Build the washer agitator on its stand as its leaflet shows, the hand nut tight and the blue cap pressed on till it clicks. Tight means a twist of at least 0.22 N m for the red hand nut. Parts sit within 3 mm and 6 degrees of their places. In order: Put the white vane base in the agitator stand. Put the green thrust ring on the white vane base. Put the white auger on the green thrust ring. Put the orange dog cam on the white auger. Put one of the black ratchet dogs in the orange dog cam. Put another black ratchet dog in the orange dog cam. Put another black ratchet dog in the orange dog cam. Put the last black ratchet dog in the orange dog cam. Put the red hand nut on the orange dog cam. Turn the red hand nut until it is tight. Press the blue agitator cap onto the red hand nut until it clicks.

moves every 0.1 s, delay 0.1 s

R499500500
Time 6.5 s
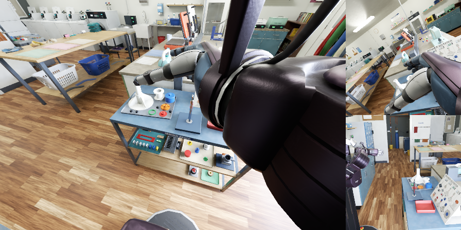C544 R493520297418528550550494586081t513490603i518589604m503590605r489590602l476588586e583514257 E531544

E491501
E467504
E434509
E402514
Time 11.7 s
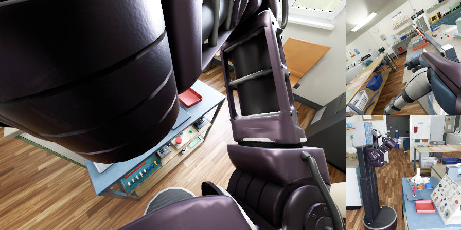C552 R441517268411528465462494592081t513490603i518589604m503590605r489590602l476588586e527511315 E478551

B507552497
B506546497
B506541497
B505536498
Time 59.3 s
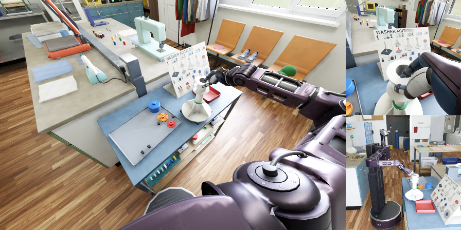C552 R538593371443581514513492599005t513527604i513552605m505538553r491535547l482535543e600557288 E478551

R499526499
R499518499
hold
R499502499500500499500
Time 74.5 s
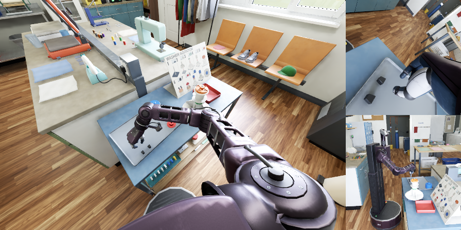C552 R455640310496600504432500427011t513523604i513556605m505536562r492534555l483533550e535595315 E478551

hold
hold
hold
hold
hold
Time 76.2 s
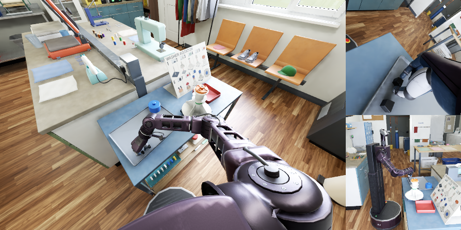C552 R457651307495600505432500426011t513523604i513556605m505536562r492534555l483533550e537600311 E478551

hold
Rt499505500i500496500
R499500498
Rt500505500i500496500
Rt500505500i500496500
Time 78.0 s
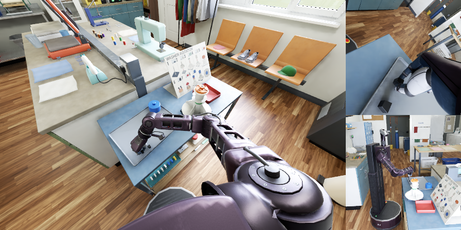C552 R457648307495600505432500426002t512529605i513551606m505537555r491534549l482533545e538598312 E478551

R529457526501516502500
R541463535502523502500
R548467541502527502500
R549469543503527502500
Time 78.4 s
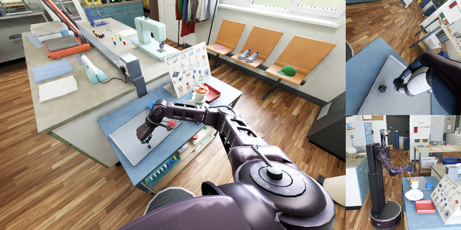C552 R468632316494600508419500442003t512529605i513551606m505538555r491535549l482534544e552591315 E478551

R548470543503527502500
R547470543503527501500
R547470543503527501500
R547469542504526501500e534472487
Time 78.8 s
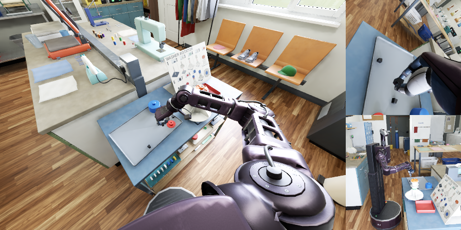C552 R488620334495599514403499476003t512529605i513551606m505538555r491535549l482534544e572581310 E478551

R548469542504527500500e530472487
R547469542504527500500
R547469543504527500500
R547470543503526499500
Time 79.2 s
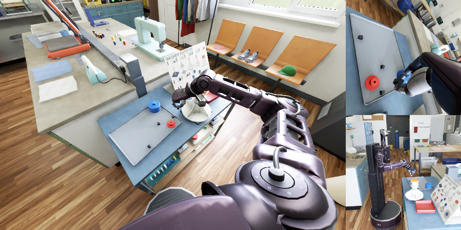C552 R507607352501598519401498514003t512529605i513551606m505538555r491535549l482534544e584571305 E478551

R547469543503527499500
R547469543504527499500
R547470543504527498500
R544475541503526498500
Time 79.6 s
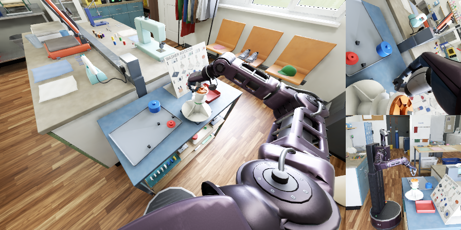C552 R527595369509597522413497549003t512529605i513551606m505538555r491535549l482534544e588565303 E478551

R534494532503520498500
R521516520502513498500
R510527510
R503526503501502499500
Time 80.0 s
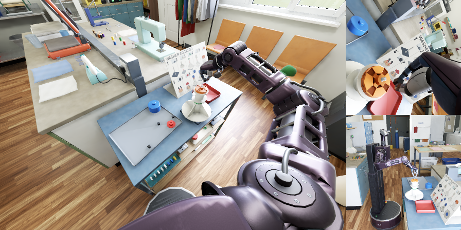C552 R542592383517596521430497571003t512529605i513551606m505538555r491535549l482534544e587564304 E478551

R499516499
hold
hold
hold
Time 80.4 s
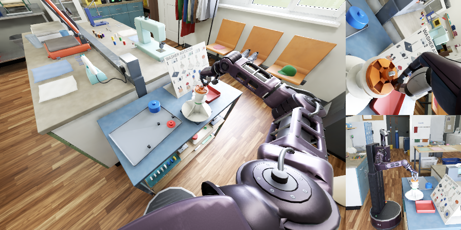C552 R543599384518596521431496572003t512529605i513551606m505538555r491535549l482534544e587566303 E478551

R500500500498501501500
R501501500496502501500
R500501500497502501500t502508497r500501499
R499502500
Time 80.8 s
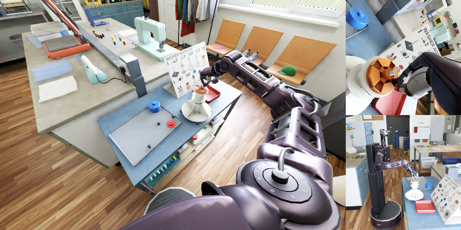C552 R543600384517597518432498574003t512529605i513551606m505538555r491535549l482534544e587566304 E478551

R498501498
R498500497
R498500497499500501500
R498500498498500502500
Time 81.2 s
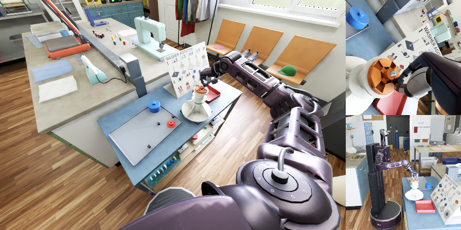C552 R543600383517597518433498574003t513529604i513551606m505538555r492536548l482534544e587566304 E478551

R499500500495500505500
R500500501492500508500
R502501502491500510500
R502502502492500509500
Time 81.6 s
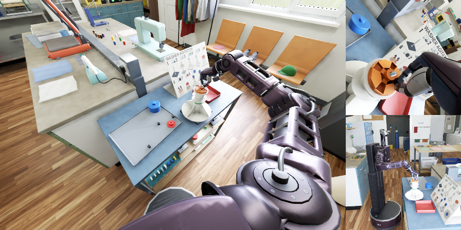C552 R543601383509599509433499574003t513529604i513551606m505538555r492536548l482534544e586567305 E478551

R501501501495500505500
R500500499498500502500
R499500499
hold
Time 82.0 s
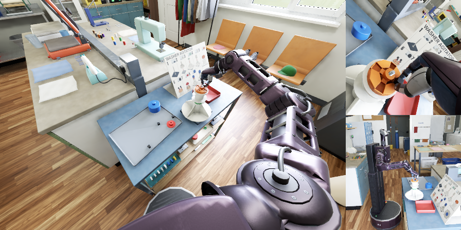C552 R543601384502600503433499574003t513529604i513551606m505538555r492536548l482534544e584567306 E478551

hold
Rt500504499i500496499
R500501499t500501500i500500501
Rt500498500i500502500
R500500499t500496500i500504500
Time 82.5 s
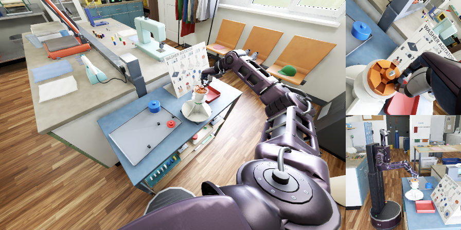C552 R543601384502600504433499574004t513528605i513551606m505538555r492536548l482534544e584567306 E478551

R499494500i500504499
R499487500
R499484499t500498500m500500502r500500501l500500501
R499486498m500499503
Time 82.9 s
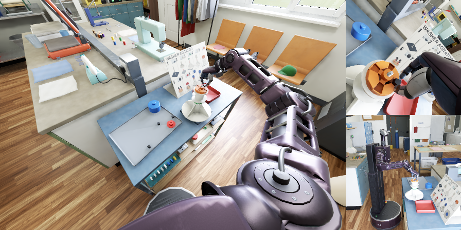C552 R543599384502600503433499574009t513525605i513555605m505538555r492536548l482534544e584567306 E478551

R499491498i499499500m500500503r500499505l501499505
R499496499i500499500m500498504r500500504
Ri500499500r500500503
Rm500499503r500500502
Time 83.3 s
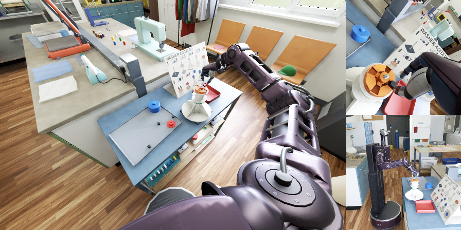C552 R543595384502600503433499574010t513524604i513556605m505537558r492535552l482533548e584566307 E478551

Rl500500501
R493495497499501500500t500499500e499496502
R482488493499503501500m500501501r500500501e499494502
R466488488498506502500m500501501
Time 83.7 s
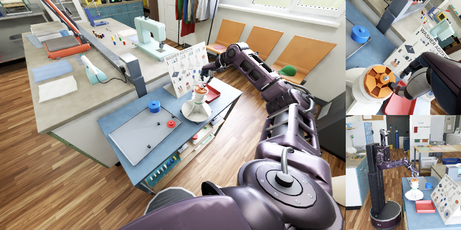C552 R541594383502600503434499575010t512523604i513555605m505535561r492535554l482533550e584565307 E478551

R450495482497509503500m500501501r500499501
R443509480496510504500
R445525481497510504500
R455541485497508504500
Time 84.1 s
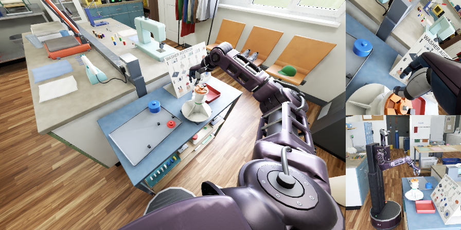C552 R522595377498600499443500582010t512523604i513555605m505536562r492534555l482533550e581566310 E478551

R468553489498506503500
R479561492499504502500
R484564493500503502500
R485564493500502501500
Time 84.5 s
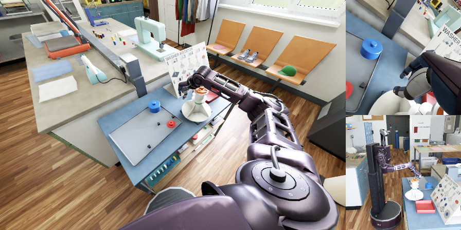C552 R510617373494600496450500587010t512523604i513555605m505536562r492534555l482533550e576576310 E478551

R485562493500502501500e487525497
R486552493
R488539493500501500500
R491523495
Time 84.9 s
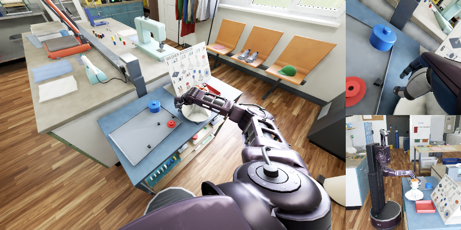C552 R504640370492600496452500588010t512523604i513555605m505536562r492534555l482533550e571586309 E478551

R495509497
hold
hold
R495508496
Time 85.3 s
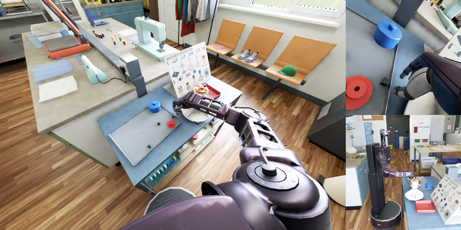C552 R503644370493600496452500588010t512523604i513555605m505536562r492534555l482533550e568589308 E478551

R491516494
R489520493
R490516494
R493510496
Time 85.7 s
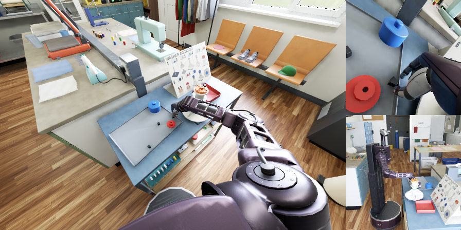C552 R500650368493600496452500588010t512523604i513555605m505536562r492534555l482533550e566592308 E478551

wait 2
R500499499
hold
Rt500505500i500495500
hold
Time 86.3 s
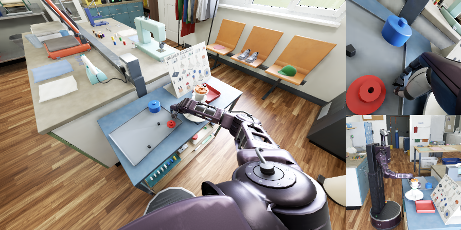C552 R499652367493600496452500588010t512523604i513555605m505536562r492534555l482533550e565593308 E478551

Rt500505500i500495500
Rt500505500i501494500
Rt500501500i500497500
Rt501504498i501495498
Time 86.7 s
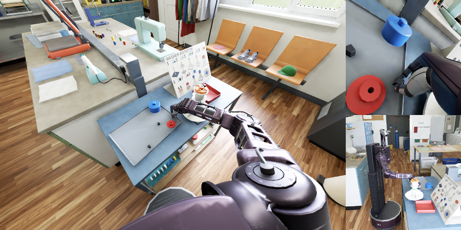C552 R499651367493600496452500588003t512528605i513550606m505536562r492534555l482533550e565593308 E478551

Rt501507497i501493497m500500497r500500498l500500498
Rt501509498i501492498
Rr500500497
Ri501492498m500500497l501500498
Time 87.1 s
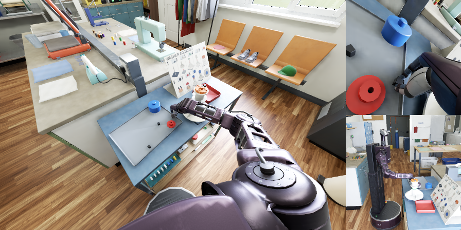C552 R499652367493600496452500588002t513528604i513549606m505537559r492534553l482533548e565593308 E478551

Rr500500498
Rm500500497r500500498l500500498
Rt500509497r500500498l500500498
Rm500500498r500501498
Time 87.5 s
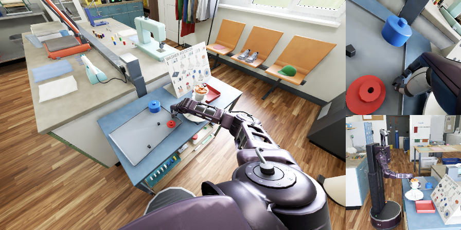C552 R499651367493600496452500588002t513528605i513549606m505537556r492534551l482533546e565593308 E478551

R499495499
R499488499
R501474499
R503459500500500501500t501508498i501491497m500501499r500501499l500501499
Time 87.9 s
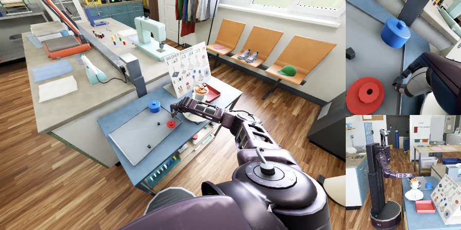C552 R499648367493600496452500588002t512529604i513549606m505537555r492535549l482533545e565593308 E478551

R508446501499499502500
R515437503499497503500
R522435504498495503500
R528436505498494504500
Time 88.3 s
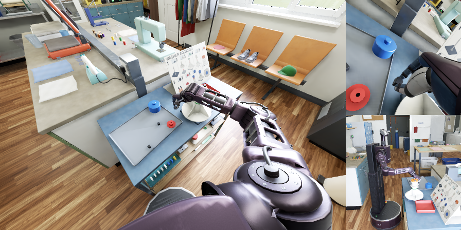C552 R503627368490599495450499587003t512528605i513549606m505538554r492535548l482534544e572584309 E478551

R534439507497493505500
R540441509496492506500
R545445510495491507500
R548448511495490507500
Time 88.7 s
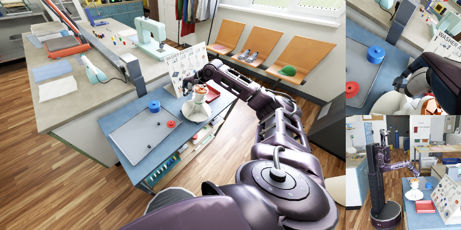C552 R517603372484598490442499581003t512528605i513549606m505538554r492535548l482534544e581572308 E478551

R542465509496491506500
R532491507497493504500
R518514504498496502500
R507524501499498501500
